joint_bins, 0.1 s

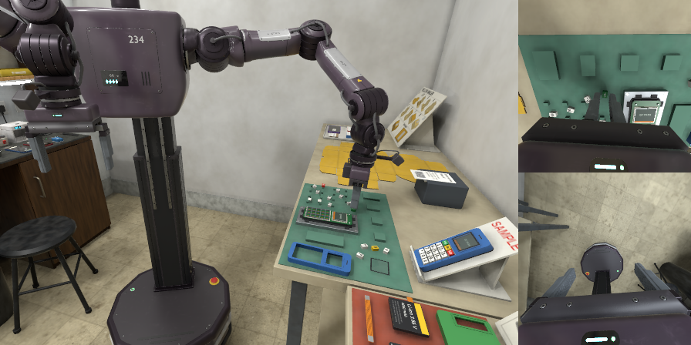R joints 130 22 -118 123 -60 24 -172, 370 -61 1058, 0 0 -100, 0 -100 0, 110. L joints 23 100 -57 87 -57 10 -37, 301 615 883, 0 0 -100, 86 -51 0, 16. Torso joints 781. Base. Camera 947 221 1276, -90 15 -40, 16 99 2

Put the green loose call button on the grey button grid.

128 128 128 128 128 128 128 255 127 126 127 126 129 128 131 38 128 128 128 128
